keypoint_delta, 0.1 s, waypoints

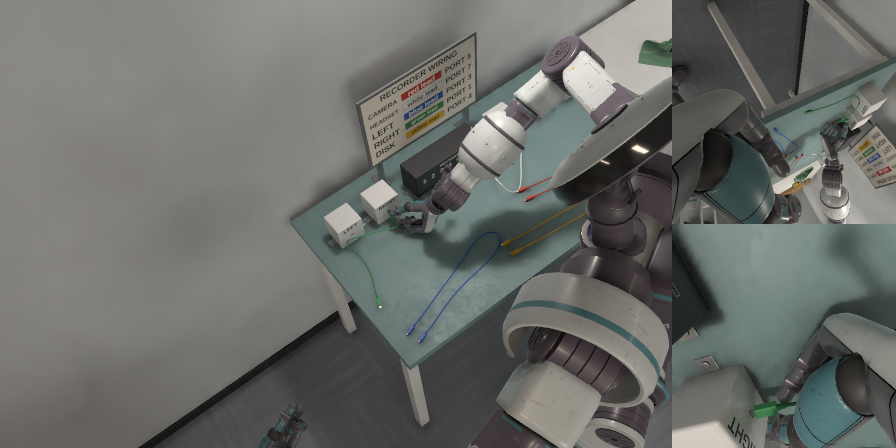R -102 1517 1152, -91 28 30, 24 96 -17, 6, tips 22 40 153, 24 76 155, 9 56 86. L -358 1345 500, 52 -41 75, -20 -91 -36, 11, tips 21 -36 153, 23 -80 155, 9 -54 93. Base. Camera 1560, -15 79 60, 98 19 0

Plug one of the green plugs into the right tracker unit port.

R500500500502504500499496501t500500500i500500500m499499505 L501501500500502501499493498t500499500m500500500 B500500500
